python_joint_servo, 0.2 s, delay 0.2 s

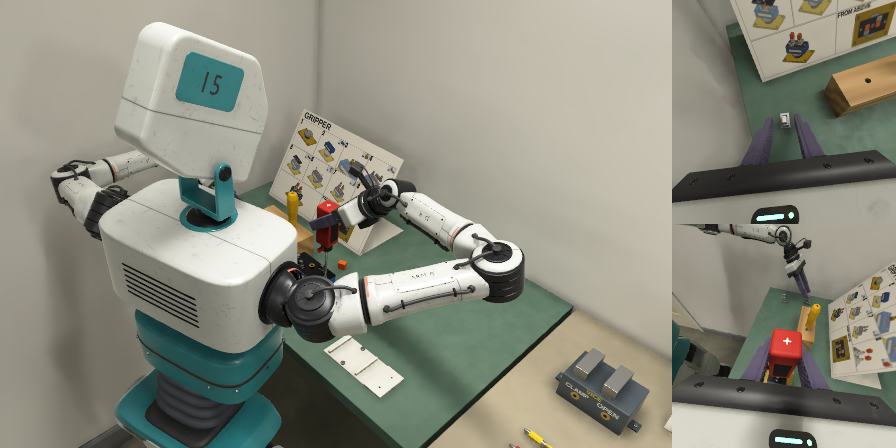R joints 113 55 -108 121 -55 37 -29, 417 -30 249, 13 76 -63, 98 -18 -1, 42. L joints 48 67 -51 86 -94 53 -18, 594 393 64, 53 -29 -80, -48 -88 0, 38. Torso joints 402. Base. Camera -569 -616 1068, 71 39 -59, 51 -86 4
right.servo_j([1.977, 0.960, -1.887, 2.105, -0.968, 0.650, -0.502])
right.gripper.move(0.042)
left.servo_j([0.841, 1.161, -0.891, 1.494, -1.647, 0.920, -0.322])
left.gripper.move(0.038)
torso.move(0.402)
base.move(0.000, 0.000, 0.000)

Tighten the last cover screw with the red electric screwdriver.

right.servo_j([1.999, 0.927, -1.848, 2.071, -0.934, 0.691, -0.493])
right.gripper.move(0.032)
left.servo_j([0.841, 1.160, -0.892, 1.491, -1.646, 0.920, -0.324])
